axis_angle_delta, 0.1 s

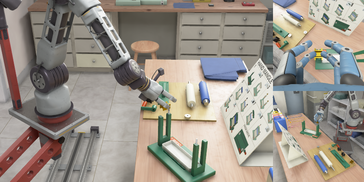R 485 -484 235, 68 -24 -69, -33 -94 0, 32, tips 19 -24 147, 18 24 147, -18 14 146, -18 -15 146. Base. Camera -551 -1165 947, 68 55 -47, 63 -78 -1

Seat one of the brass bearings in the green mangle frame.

position: 0.0 0.0 -0.6; rotation: 0.08 1.00 0.00 0.5; gripper: 3.2; thumb: 0.0 0.1 0.0; index: 0.0 -0.1 0.0; middle: 0.0 -1.6 -0.6; ring: 0.0 1.6 -0.6
base: 0.0 0.0 0.0
